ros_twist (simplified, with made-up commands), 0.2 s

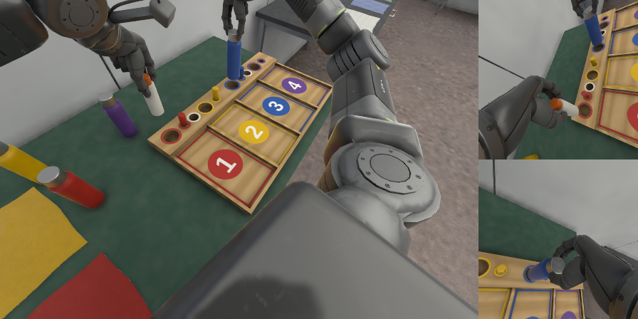R 569 -499 1030, -2 1 -100, 99 -13 -2, 32, tips 15 23 124, 24 69 125, 7 70 125, -10 43 56, -22 42 51. L 482 -156 1041, 0 1 -100, -83 56 1, 24, tips 16 -26 124, 24 -64 125, 5 -64 125, -10 -42 56, -22 -42 51. Base. Head -43 54. Camera 90 -53 1314, 35 -40 -85, -68 -73 6

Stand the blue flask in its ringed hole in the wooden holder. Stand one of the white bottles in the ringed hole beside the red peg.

right_twist: {linear: {x: 0.005, y: -0.004, z: -0.052}, angular: {x: 0.02, y: -0.01, z: -0.02}}
right_gripper: {position: 0.017}
right_thumb: {thumb_x: 0.000, thumb_y: 0.000, thumb_z: 0.000}
right_index: {index_x: 0.000, index_y: 0.000, index_z: 0.000}
right_middle: {middle_x: 0.000, middle_y: 0.000, middle_z: 0.000}
right_ring: {ring_x: 0.000, ring_y: 0.000, ring_z: 0.000}
right_little: {little_x: 0.000, little_y: 0.000, little_z: 0.000}
left_twist: {linear: {x: 0.062, y: -0.187, z: -0.002}, angular: {x: -0.01, y: 0.03, z: 0.03}}
left_gripper: {position: 0.009}
left_thumb: {thumb_x: 0.000, thumb_y: 0.000, thumb_z: 0.000}
left_index: {index_x: 0.000, index_y: 0.000, index_z: 0.000}
left_middle: {middle_x: 0.000, middle_y: 0.000, middle_z: 0.000}
left_ring: {ring_x: 0.000, ring_y: 0.000, ring_z: 0.000}
left_little: {little_x: 0.000, little_y: 0.000, little_z: 0.000}
cmd_vel: {linear: {x: 0.000, y: 0.000}, angular: {z: 0.00}}
head: {pan: 0.00, tilt: 0.00}
